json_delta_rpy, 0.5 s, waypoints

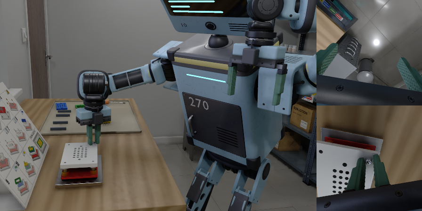R 465 -232 85, 0 -3 -100, -99 15 0, 15. L 332 277 337, 0 0 -100, 0 100 0, 110. Base. Camera 994 616 491, -68 -68 -26, -72 70 5

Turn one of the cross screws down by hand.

{"right": {"position": {"x": 0.2, "y": -1.0, "z": 1.2}, "rotation": {"roll": 0.7, "pitch": 1.4, "yaw": 61.8}}, "left": {"position": {"x": -0.1, "y": 0.0, "z": 0.5}}}
